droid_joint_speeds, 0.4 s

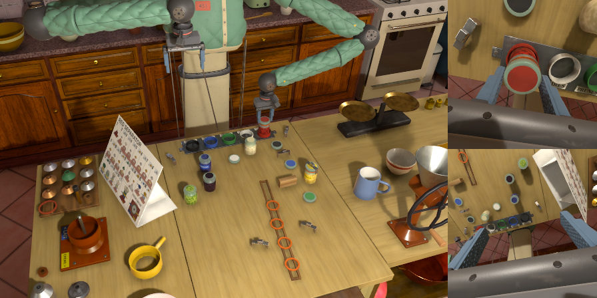R joints 96 53 -82 125 -80 98 -107, 613 -191 578, 0 0 -100, 0 -100 0, 110. L joints 47 59 -101 137 38 -77 91, 346 209 96, 0 0 -100, 7 -100 0, 53. Torso joints 941. Base. Camera 1899 -335 1297, -74 16 -65, 22 98 0

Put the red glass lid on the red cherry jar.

[0.00, 0.00, 0.00, 0.00, 0.00, 0.00, 0.00, 0.00, 0.00, 0.00, 0.00, 0.00, 0.00, 0.00, 0.00, 0.39, 0.000, 0.000, 0.000, 0.000]
